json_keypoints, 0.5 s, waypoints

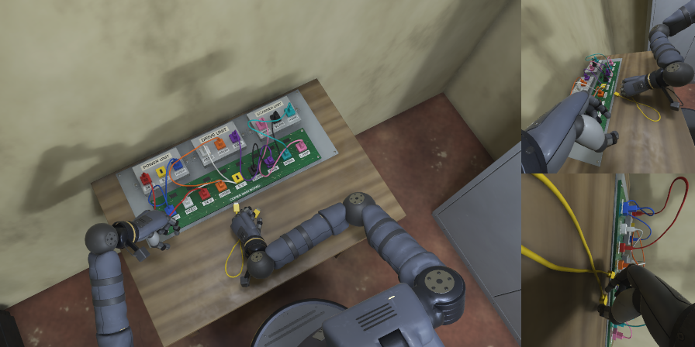R 505 15 16, 38 -64 -67, 86 50 0, 14, tips 15 27 125, 15 67 126, 6 44 74, -10 40 66, -21 39 59. L 515 257 181, -34 -19 -92, -50 86 0, 16, tips 15 -25 124, 15 -69 125, 7 -44 74, -10 -40 66, -21 -39 60. Base. Camera 152 223 1489, 30 -19 -94, -47 -88 3
{"right": {"points": [459.8, 92.4, 96.1, 490.2, 6.8, 15.8, 519.5, 23.9, 15.9], "thumb": [15.3, 26.7, 124.5], "index": [15.0, 67.5, 125.6], "middle": [6.5, 43.8, 73.7], "ring": [-9.5, 40.2, 65.8], "little": [-21.3, 38.8, 59.3]}, "left": {"points": [555.3, 280.0, 291.3, 506.0, 272.1, 180.7, 523.9, 241.3, 180.7], "thumb": [15.1, -25.5, 124.2], "index": [15.1, -68.8, 125.2], "middle": [6.6, -43.6, 74.1], "ring": [-9.9, -40.3, 66.0], "little": [-21.1, -39.5, 59.7]}, "base": [0.0, 0.0, 0.000]}

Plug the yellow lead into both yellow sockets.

{"right": {"points": [463.3, 87.2, 91.6, 496.9, 3.6, 11.3, 519.9, 16.9, 11.4], "thumb": [14.4, 31.8, 124.4], "index": [15.0, 61.4, 125.6], "middle": [6.3, 43.9, 73.7], "ring": [-9.5, 40.4, 65.8], "little": [-21.1, 39.0, 59.1]}, "left": {"points": [555.2, 280.1, 291.3, 505.9, 272.2, 180.8, 523.8, 241.4, 180.7], "thumb": [15.0, -25.5, 124.2], "index": [15.1, -68.8, 125.1], "middle": [6.5, -43.7, 74.3], "ring": [-9.9, -40.3, 65.9], "little": [-20.9, -39.5, 59.4]}}
